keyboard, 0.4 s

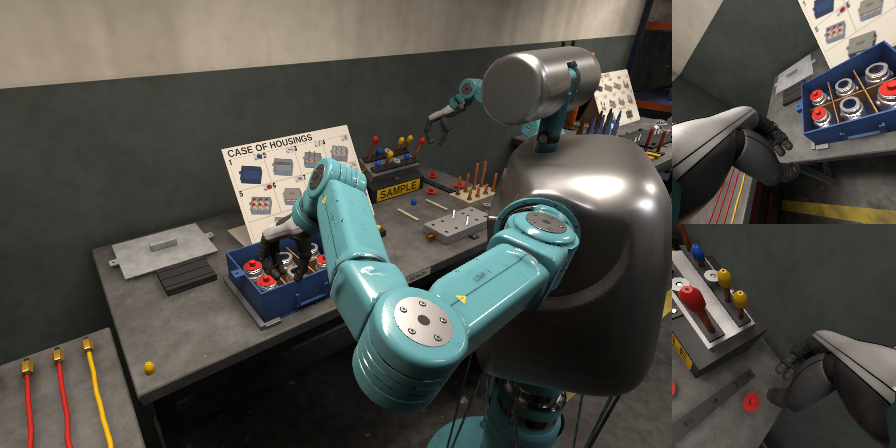R 369 449 1509, 0 100 -1, -77 0 64, 24, tips 15 27 124, 21 66 125, 4 66 125. L -88 430 627, 0 100 0, 90 0 -44, 22, tips 15 -28 124, 21 -65 126, 4 -66 126. Base. Camera 1463, 0 47 88, 100 0 0

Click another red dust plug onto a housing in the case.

R> d9 f74 w16 e1 L> x1
